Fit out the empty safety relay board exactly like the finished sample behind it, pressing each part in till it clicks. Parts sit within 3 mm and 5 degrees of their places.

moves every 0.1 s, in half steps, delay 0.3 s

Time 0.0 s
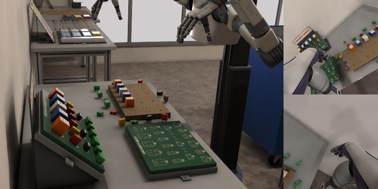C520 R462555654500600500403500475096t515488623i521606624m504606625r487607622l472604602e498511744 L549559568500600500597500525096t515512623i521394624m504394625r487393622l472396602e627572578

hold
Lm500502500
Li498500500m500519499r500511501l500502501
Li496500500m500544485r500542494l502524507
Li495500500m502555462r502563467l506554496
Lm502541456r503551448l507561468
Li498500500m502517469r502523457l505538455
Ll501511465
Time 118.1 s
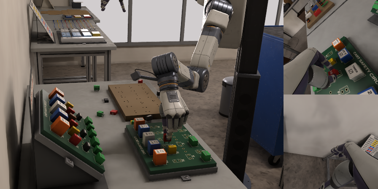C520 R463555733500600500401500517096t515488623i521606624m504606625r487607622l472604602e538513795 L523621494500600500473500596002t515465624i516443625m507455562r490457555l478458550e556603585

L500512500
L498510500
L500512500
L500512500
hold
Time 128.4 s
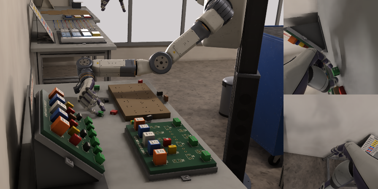C520 R463555733500600500401500517096t515488623i521606624m504606625r487607622l472604602e538513795 L462633566571555456552501585015t515474624i515432625m506456574r490460566l479461559e522597617

hold
Lt500496500i500504500
hold
Li500505500
Lt499497500i500505500
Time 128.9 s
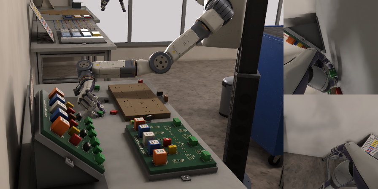C520 R463555733500600500401500517096t515488623i521606624m504606625r487607622l472604602e538513795 L462635566571555456552501586015t515474624i515432625m506456574r490460566l479461559e521597617

Lt499497500i500505500
Li501505500
Lt500501500i500502500
Lt501495499i501506498m500500499r500500499l500500499
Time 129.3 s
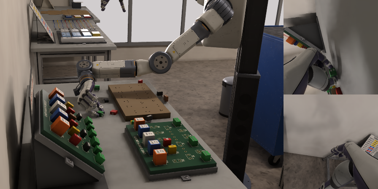C520 R463555733500600500401500517096t515488623i521606624m504606625r487607622l472604602e538513795 L462635566571555456552501585008t515470624i515437625m506456574r490460566l479461559e521597617

Lt502489497i502511496m500500497r500500497l500500497
Lt502485495i502513495
Li502511496m500500497r500500497l501500497
L500494500t501486496i502512496m500500497r500500497l501499498
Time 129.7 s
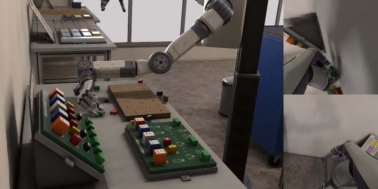C520 R463555733500600500401500517096t515488623i521606624m504606625r487607622l472604602e538513795 L462635566571555456552501585006t515470624i516440625m506456573r490460565l479461559e521597617

L500484500m500500497l501499498
L504466498502502502500i502513495m500500497r500500497l500500498
L509452495502504504500
L526442485507506511500m500500497r500499497l500500498
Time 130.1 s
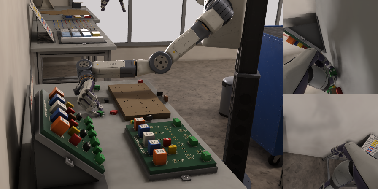C520 R463555733500600500401500517096t515488623i521606624m504606625r487607622l472604602e538513795 L462634566571555456552501585005t515468624i516440625m507456569r490460561l479460555e521597617

L543438477515510520500
L564442464521516528500t502487496m500500497r500499498l500499498
L581452456526522535500
L594464446533524540500m500499498r499499499l500499499
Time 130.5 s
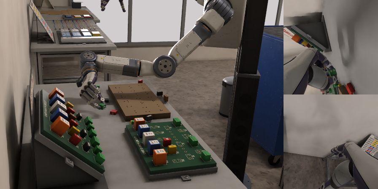C520 R463555733500600500401500517096t515488623i521606624m504606625r487607622l472604602e538513795 L463627565568558456554501584005t515468624i516440625m507456567r490460559l479460553e526600613

L605472439540528544500
L613480434544530545500
L617484431548530545500m500500499r500499499l500499499
L620486427551530542500
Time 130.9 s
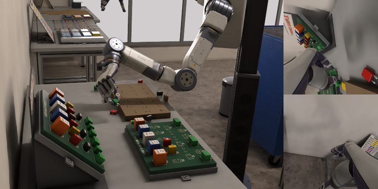C520 R463555733500600500401500517096t515488623i521606624m504606625r487607622l472604602e538513795 L479618555544581462566499575005t515468624i516440625m507455564r490458557l478459551e546610602

L618488425553530540500
L618490425555530538500
L616492426557530535500
L616492426560532531500e544460428
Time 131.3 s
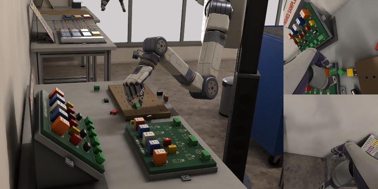C520 R463555733500600500401500517096t515488623i521606624m504606625r487607622l472604602e538513795 L501615543512598485581499559005t515468624i516440625m507455563r490458556l478458551e568617598

L610494428560532527500e568440409
L603496433555528524500e579428406
L584502445547522519500e571428423
L560516461536516512500e556440445
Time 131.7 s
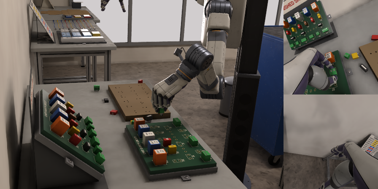C520 R463556733500600500401500517096t515488623i521606624m504606625r487607622l472604602e538513795 L522614530491597523592499540005t515468624i516440625m507455562r490457556l478458551e576614590

L532534480e543464471
L511546493506502501500e532490494
L502542500e517504504
L500530502e507506505
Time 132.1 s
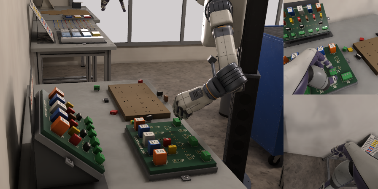C520 R463555733500600500401500517096t515488623i521606624m504606625r487607622l472604602e538513795 L537615521486584552596500526005t515468624i516440625m507455562r490457556l478458551e589600575

L500514500
hold
L500502500
hold
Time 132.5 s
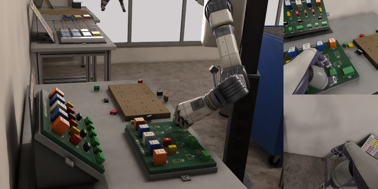C520 R463555733500600500401500517096t515488623i521606624m504606625r487607622l472604602e538513795 L538622521486584552597500526005t515468624i516440625m507455562r490457556l478458551e593599575

hold
L500502502500498502500
L500506502498494504500
L500508502
L500508502
